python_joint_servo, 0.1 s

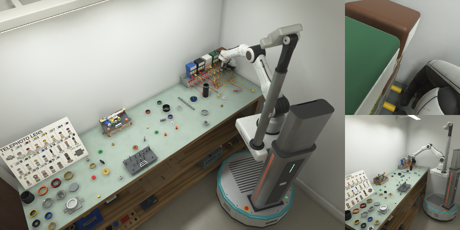R joints -6 48 78 -60 45 103, 836 -2 847, 25 16 -96, 39 -92 -6, 0, tips 24 50 154, 25 83 157, 9 62 105, -14 57 94, -31 55 85. Torso joints 515. Base. Camera -786 791 2110, 69 -11 -72, -23 -97 -7
arm.servo_j([-0.110, 0.845, 1.360, -1.050, 0.785, 1.791])
arm.gripper.move(0.000)
arm.move_thumb(0.024, 0.050, 0.154)
arm.move_index(0.025, 0.083, 0.157)
arm.move_middle(0.009, 0.062, 0.105)
arm.move_ring(-0.014, 0.057, 0.094)
arm.move_little(-0.031, 0.055, 0.085)
torso.move(0.515)
base.move(0.000, 0.000, 0.000)

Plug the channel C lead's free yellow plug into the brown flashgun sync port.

arm.servo_j([-0.112, 0.860, 1.351, -1.058, 0.780, 1.805])
arm.move_thumb(0.024, 0.051, 0.154)
arm.move_index(0.025, 0.082, 0.157)
arm.move_little(-0.030, 0.055, 0.085)
